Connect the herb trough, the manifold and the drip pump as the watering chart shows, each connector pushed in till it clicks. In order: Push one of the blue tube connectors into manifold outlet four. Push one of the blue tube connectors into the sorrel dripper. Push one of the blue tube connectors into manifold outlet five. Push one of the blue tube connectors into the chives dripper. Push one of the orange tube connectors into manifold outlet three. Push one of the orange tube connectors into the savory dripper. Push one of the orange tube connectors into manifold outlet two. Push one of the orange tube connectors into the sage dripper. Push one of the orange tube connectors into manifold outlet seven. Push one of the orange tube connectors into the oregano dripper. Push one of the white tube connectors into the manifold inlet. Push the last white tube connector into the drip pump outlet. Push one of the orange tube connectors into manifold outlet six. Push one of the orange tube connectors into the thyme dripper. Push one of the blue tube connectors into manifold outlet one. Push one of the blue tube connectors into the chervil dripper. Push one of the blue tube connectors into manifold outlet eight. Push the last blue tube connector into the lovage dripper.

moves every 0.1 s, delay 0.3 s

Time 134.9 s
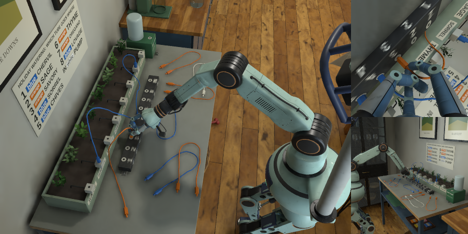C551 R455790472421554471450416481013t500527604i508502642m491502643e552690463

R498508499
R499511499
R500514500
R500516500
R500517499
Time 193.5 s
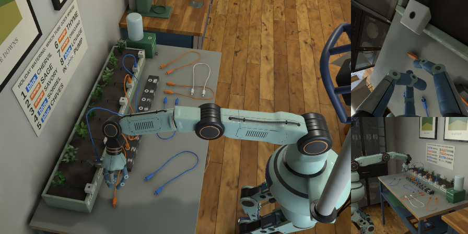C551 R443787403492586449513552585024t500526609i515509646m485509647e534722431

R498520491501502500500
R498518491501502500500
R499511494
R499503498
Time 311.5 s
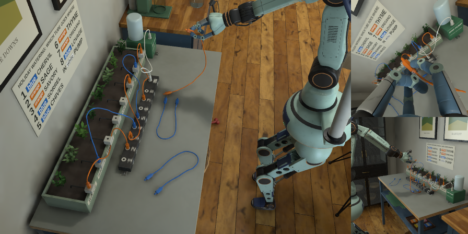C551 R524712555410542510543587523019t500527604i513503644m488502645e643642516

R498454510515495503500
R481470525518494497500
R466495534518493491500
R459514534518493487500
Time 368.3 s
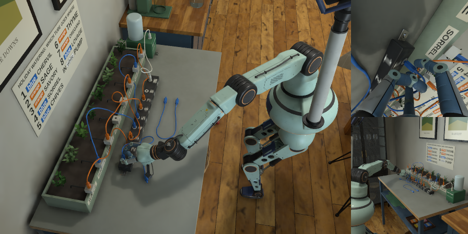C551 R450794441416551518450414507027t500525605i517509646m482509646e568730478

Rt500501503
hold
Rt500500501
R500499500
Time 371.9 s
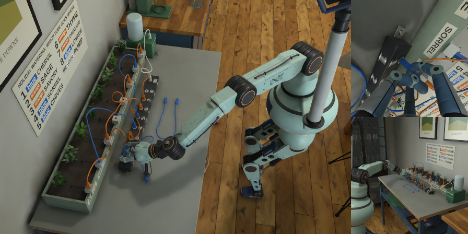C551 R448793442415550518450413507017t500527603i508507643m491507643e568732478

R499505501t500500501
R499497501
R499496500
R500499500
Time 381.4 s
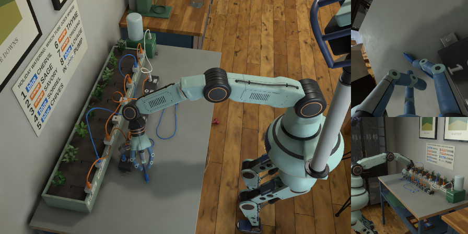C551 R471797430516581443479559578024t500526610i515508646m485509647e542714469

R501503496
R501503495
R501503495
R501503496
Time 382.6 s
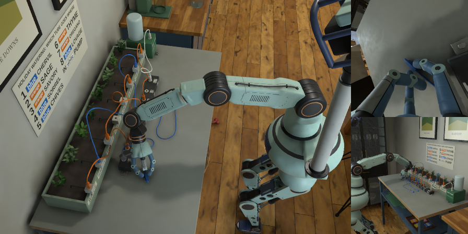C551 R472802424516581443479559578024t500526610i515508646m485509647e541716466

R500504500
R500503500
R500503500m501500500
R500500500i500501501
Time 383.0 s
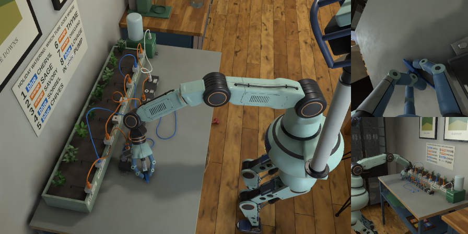C551 R472803424516581443479559578024t500526610i515508646m485509647e541717466

Rm501502501
Ri500503502m501503501
hold
Rm501503500
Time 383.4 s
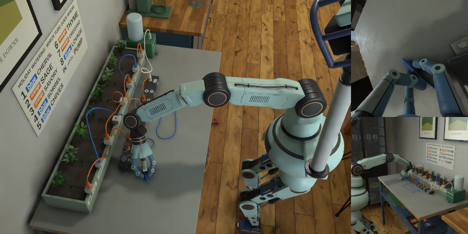C551 R472803425516581443479559578024t500526610i515508646m485508647e541717466

hold
Rt500501496i488494495m512494495
Ri486492492m514492492
Ri487493493m513493493
Ri489498495m511497495
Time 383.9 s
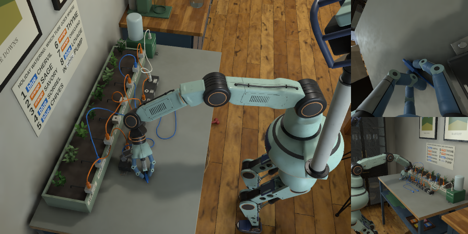C551 R472803425516581443479559578024t500526610i515509647m485509647e541717466

Ri490501496m510500496
Rm509500496
Ri491501496
hold
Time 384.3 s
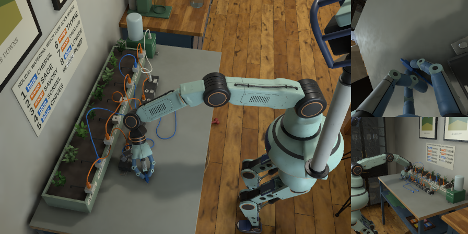C551 R472803425516581443479559578019t500527606i513504646m487504645e541717466

hold
hold
Rt500500497i487495494m514495493
Rt500500498i485494492m515494492
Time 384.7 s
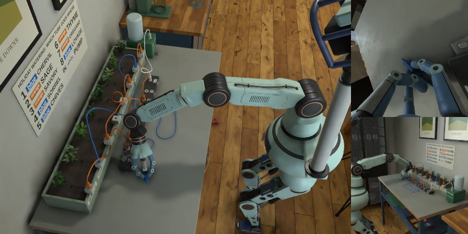C551 R472803425516581443479559578020t500527606i513505646m487505645e541717466

Rm514495492
Ri486497493m513497493
Rt500500501i487499493m513499493
Rt500500502m513499494
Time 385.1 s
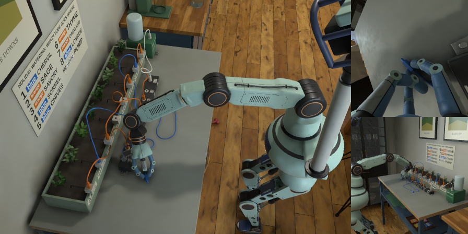C551 R472803425516581443479559578019t500527603i513503645m488503645e541717466

Ri487499494
hold
hold
hold
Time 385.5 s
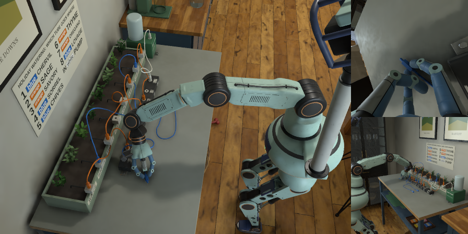C551 R472803425516581443479559578019t500527604i513502645m488502644e541717466

R500488500t500500497
R499475502501499501500
R494464512508495508500
R488460523516491515500
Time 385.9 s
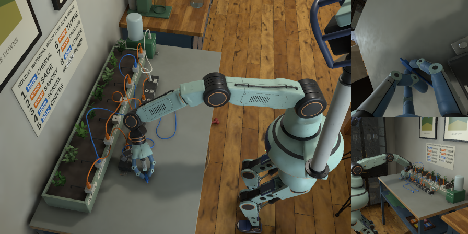C551 R472803425516581443479559578019t500527605i513502645m488502644e541717466

R485464529521488519500t500500501
R484473533524486522500t500500502
R482478535526486523500
R482479535526486523500
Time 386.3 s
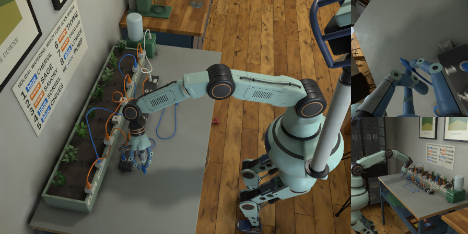C551 R469790430509588454467546582019t500527602i513502645m488502644e544704465

R482479536527486524500
R483480536526486523500
R484482532524487521500
R485484529522489520500
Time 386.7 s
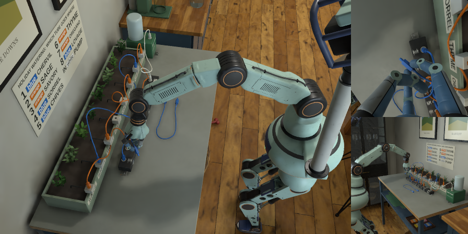C551 R461779446484598488442500581019t500527604i513502645m488502644e552687463

R487486525519490518500
R490489521515492514500
R491491518513493512500
R491492517512494511500
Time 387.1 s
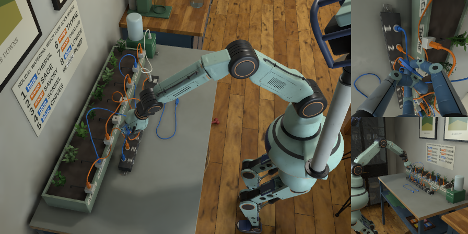C551 R453771461453587516435454561019t500527604i513502645m488502644e559677463

R492493515511494510500
R493493515511494510500
R492494514510495509500
R491496515510495509500
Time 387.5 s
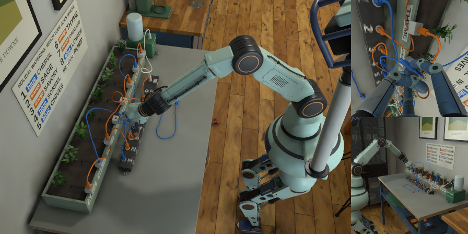C551 R449766470436572525440432542019t500527604i513502645m488502644e561674464

R488500516510494510500
R485504516510494510500
R485510512506496506500
R488514506
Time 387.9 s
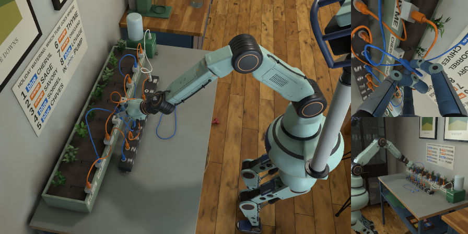C551 R445763476425559529447419526019t500527604i513502645m488502644e561674466

R494510502
hold
hold
hold
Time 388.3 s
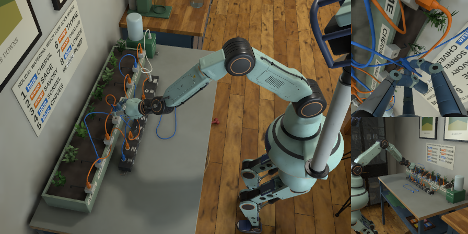C551 R439767481418549530453413516019t500527604i513502645m488502644e556680468

hold
hold
hold
hold
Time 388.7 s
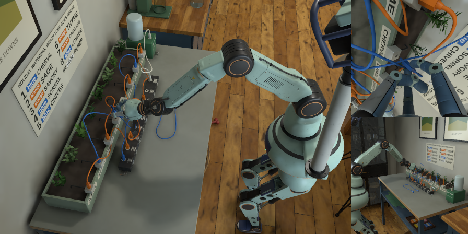C551 R439768482418549530454413516019t500527604i513502645m488502644e556681468

hold
hold
hold
hold
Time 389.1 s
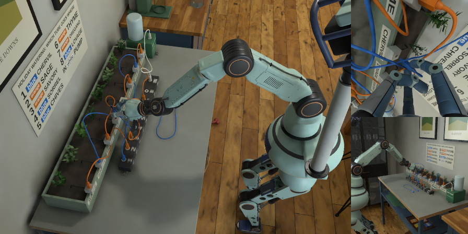C551 R439768482418549530454413516019t500527604i513502645m488502644e556681468

hold
hold
hold
R500501500501500501500
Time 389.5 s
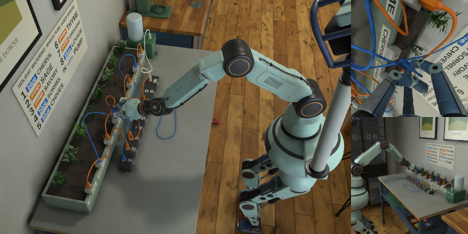C551 R439768482418549530454413516019t500527604i513502645m488502644e556681468

R500503500
R500504501
R500504501501500501500
R500504501
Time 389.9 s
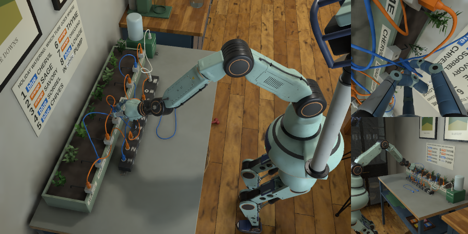C551 R439768482418548530454413516019t500527604i513502645m488502644e556681468

R500504500
R500504500
R500504500
R500504500
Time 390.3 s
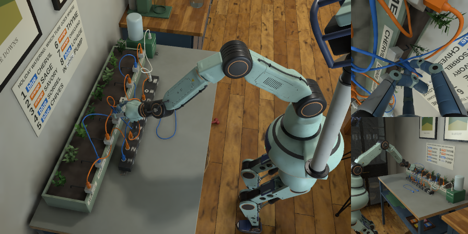C551 R439770482417547530455412515019t500527604i513502645m488502644e555682468

R500505500
R501505499
R501506499
R501506500
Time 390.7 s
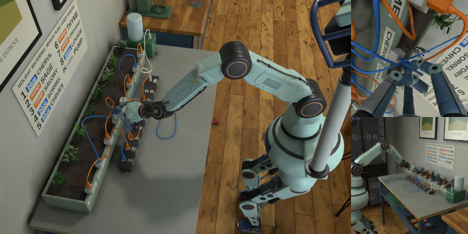C551 R439771482417547530455412515017t500527604i511502644m489503644e554683468

R500507500
R499507500
R500500500500500500500
hold
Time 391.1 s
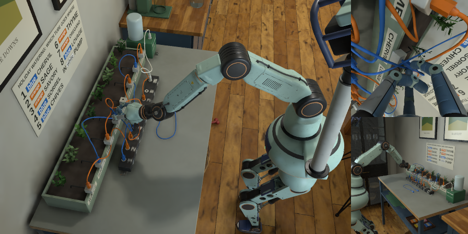C551 R439772482417547531456412514017t500527604i511504645m489505645e554684468

hold
R500501499
hold
hold
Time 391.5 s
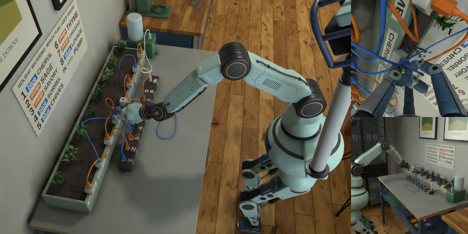C551 R439772482417546531456411514017t500527604i511503645m489504644e554684468

hold
R501501500498500501500
R501502500497500502500
R501502501497500504500
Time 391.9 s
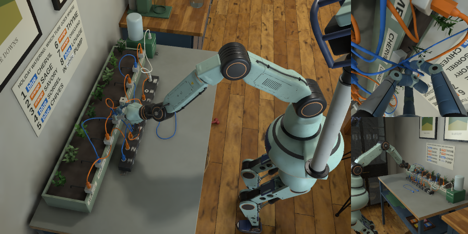C551 R439773482417546531456411514017t500527604i511503645m489504644e554684468

R501502501497500504500
R501502501498500503500
hold
R500502500
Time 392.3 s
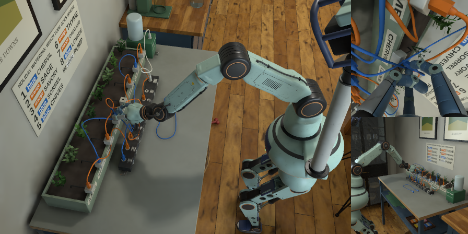C551 R439773482415544529459410517017t500527604i511503645m489504644e554684468

R501503499
R501504499
R501505499
R501506499
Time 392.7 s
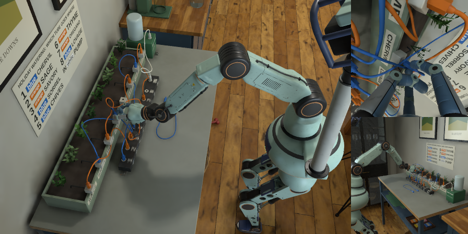C551 R440773482414542529462410519017t500527604i511503645m489504644e554684468

R501506499
R500506501
R498507502
R498507502
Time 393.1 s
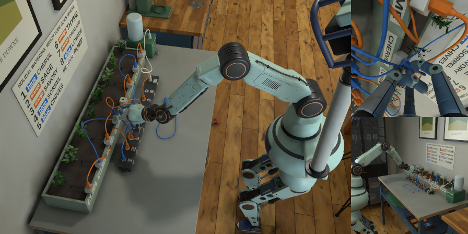C551 R440774481414542529462409519018t500527604i511505645m490507645e553684468

R499507501
hold
hold
Rt500498500i499500499m501499498
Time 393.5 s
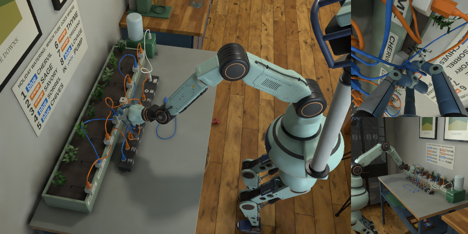C551 R440774482414542529462409519019t500527604i511506645m490508645e553685468

Ri506503499m494503499
Rt500499501i506503499m494503499
Ri506503499m493502499
R500501501i504502501m492502500
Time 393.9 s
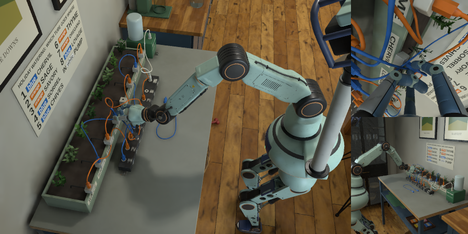C551 R440775482414542529462409519019t500526604i512506645m489509645e553686468

Rt500500501i500500501m496501501
Rt500500502i499500502m499499503
Rt500500502m502497502
Rt500500503m501497502
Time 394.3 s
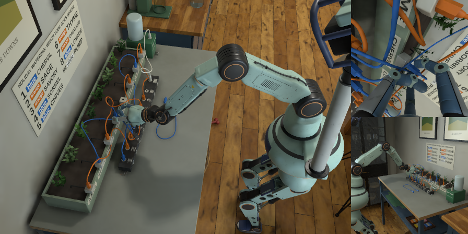C551 R440776482414543529461410519029t500526605i518509645m483513643e552686468

hold
Rm499498501
hold
R500500500
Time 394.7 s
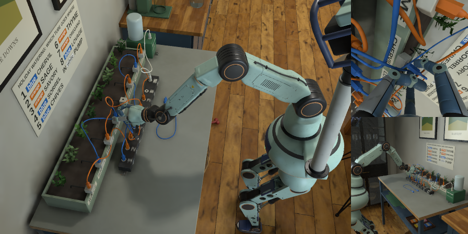C551 R440776482414543529461410519027t500526608i517509646m484512645e552686468

R499496500
R498492500499499499500
R498490500
R497490500500500499500m500499501
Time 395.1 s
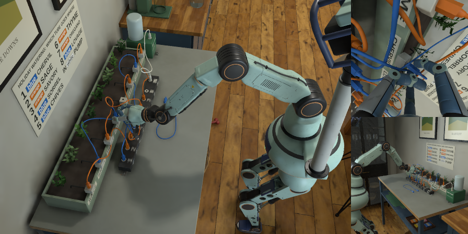C551 R440776482414543529461410519026t500526609i517509646m484511646e552686468

R497490499
R498491499500500499500
R499494500
hold
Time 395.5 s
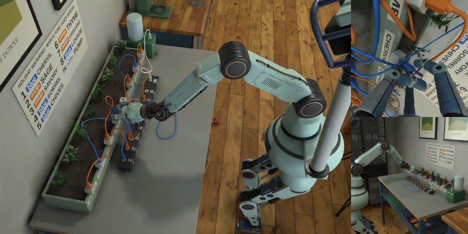C551 R439772482415544528460410519027t500526609i517509646m483510647e554684469

hold
hold
Rt500502497i489494496m512494496
Ri486492493m514492493
Ri486493492m514492492
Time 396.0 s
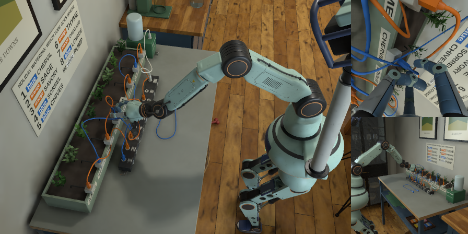C551 R438770482415545528459411519026t500526609i517509646m483509647e555682469

Rt500500499i487493491m513492491
Ri486495491m514494491
Ri486496491
Ri486497491
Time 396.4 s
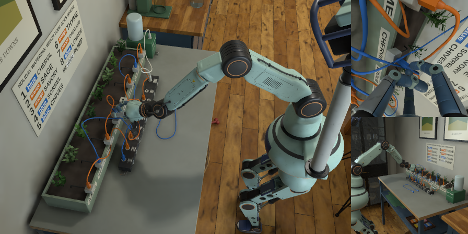C551 R438769482415545528459411519015t500528606i509503642m491504644e555682469

Rt500500497
hold
Ri486497492
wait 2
R499503500
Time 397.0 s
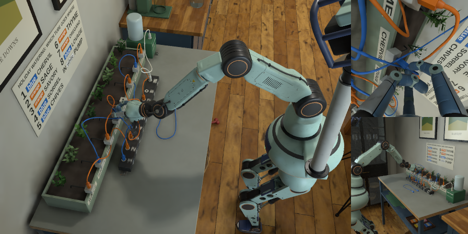C551 R438769482415545528459411519014t500527603i508502641m491502643e555682469

R498505500
R499508500
R499512500
R500515500
R500516500
R500518500t500499498
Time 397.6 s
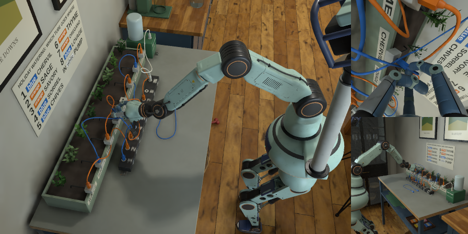C551 R438770482415544528460410519014t500527603i508503642m491504643e554683469

R500517499t500499499i486492491m514490491
Ri486491491m514489491
R499513500t500500501i486490491
R499504500
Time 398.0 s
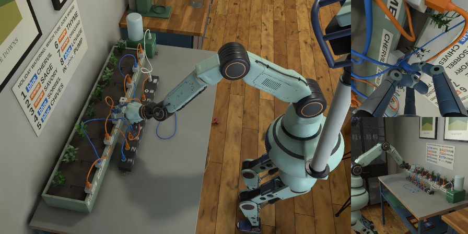C551 R438772482414543528461410519018t500527603i508508642m491509644e553685469

R498496500t500501501
R498496500
R500499499t500501502
Ri486497492m515495492
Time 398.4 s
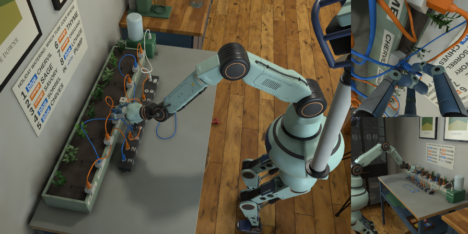C551 R438773482414544528460410519018t500527603i508509642m491510644e553685469

Rt500499499
Rt500498501i504503500m498501499
Rt500498501i506504499m494504499
Ri506504499m493503499
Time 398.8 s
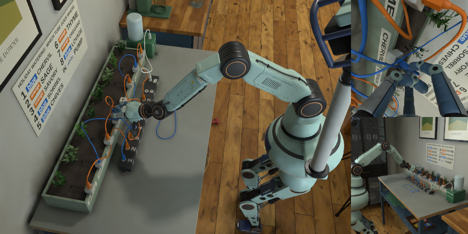C551 R438771482415544528460411519014t500528605i508503642m491504643e554684469

Ri507503499m493503499
Rt500500501i509505501m493504499
Ri512507504m490507502
Rt500500502i513509505m488509504
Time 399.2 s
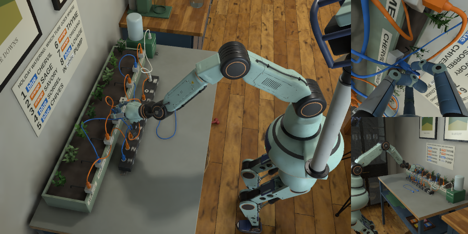C551 R438772482415545528459411519020t500526605i512506641m487507642e554684469

Rt500500502i514509504m486509504
Rt500500503i513509503m487508503
Ri511507501m489507501
hold
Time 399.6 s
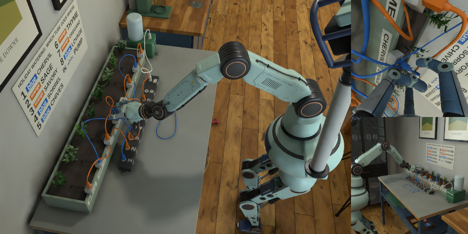C551 R438771482415545528459411519037t500526606i524513644m476513644e554684469

hold
hold
hold
hold
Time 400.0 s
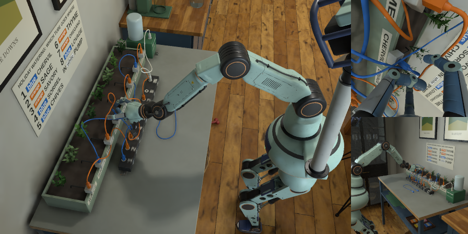C551 R438771482415545528459411519058t500526609i537522646m463522646e554684469

R509493497
R519487496502500499500
R526488500511498495500
R529494507520497490500
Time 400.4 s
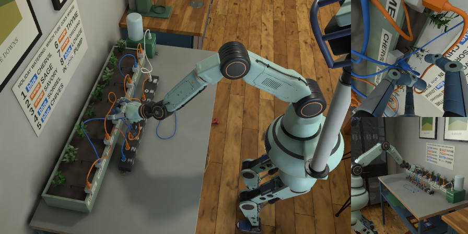C551 R438771482415545528459411519061t500526609i539522646m461523646e554684469

R525500513525497487500
R520505515526496485500
R517508516525496483500
R517508517525496482500
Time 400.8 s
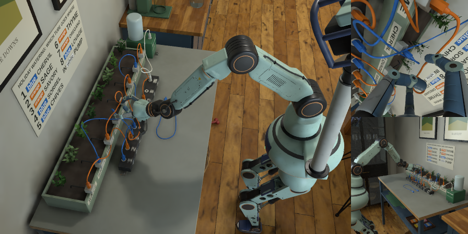C551 R448767482417546532453412504061t500526609i539523646m461523646e559676468

R516508517524496481500
R516509516523496479500
R516508516522496478500
R516508516520496478500
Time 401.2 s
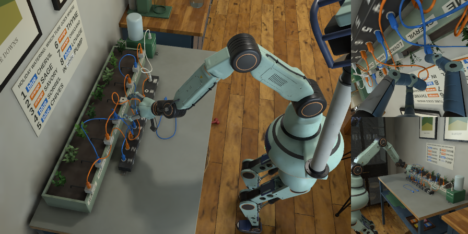C551 R456770490426550546434431470061t500526609i539523646m461523646e560675467

R516508517519495477500
R516508517518495475500
R515508517516495474500
R515508516514495473500
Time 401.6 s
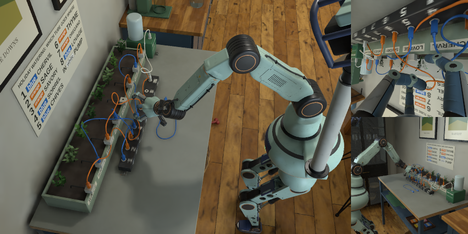C551 R464774497439554558421468448061t500526609i539523646m461523646e560676467

R516508517512494473500
R516508517510494472500
R515507517507494472500
R515508517505494472500
